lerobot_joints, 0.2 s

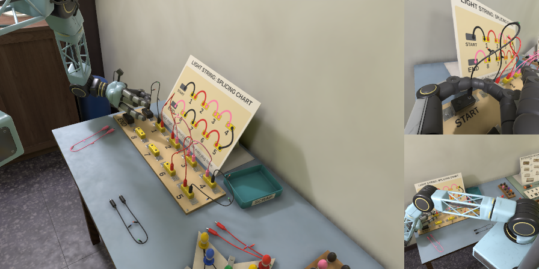R joints -24 88 11 69 -94 89 -123, 809 131 88, 47 -87 -17, -85 -49 17, 0, tips 0 -12 159, 30 110 168, 0 7 161, -30 110 168. Torso joints 707. Base. Camera -15 -559 751, 70 36 -61, 52 -85 9
{"j1.pos": -24.2, "j2.pos": 88.5, "j3.pos": 10.7, "j4.pos": 69.0, "j5.pos": -93.9, "j6.pos": 89.3, "j7.pos": -123.2, "grip.pos": 0, "thumb_x.pos": 0.0, "thumb_y.pos": -11.6, "thumb_z.pos": 158.7, "index_x.pos": 30.3, "index_y.pos": 110.4, "index_z.pos": 168.0, "middle_x.pos": 0.0, "middle_y.pos": 6.9, "middle_z.pos": 161.3, "ring_x.pos": -30.3, "ring_y.pos": 110.1, "ring_z.pos": 168.0, "t1.pos": 706.6, "forward.pos": 0.0, "left.pos": 0.0, "turn_left.pos": 0.0}

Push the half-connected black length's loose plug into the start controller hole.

{"j1.pos": -24.1, "j2.pos": 88.7, "j3.pos": 10.6, "j4.pos": 68.8, "j5.pos": -94.0, "j6.pos": 89.2, "j7.pos": -123.2, "grip.pos": 0, "thumb_x.pos": 0.0, "thumb_y.pos": -6.6, "thumb_z.pos": 155.8, "index_x.pos": 30.3, "index_y.pos": 107.5, "index_z.pos": 169.9, "middle_x.pos": 0.0, "middle_y.pos": -1.1, "middle_z.pos": 156.3, "ring_x.pos": -30.3, "ring_y.pos": 107.5, "ring_z.pos": 169.7, "t1.pos": 706.6, "forward.pos": 0.0, "left.pos": 0.0, "turn_left.pos": 0.0}
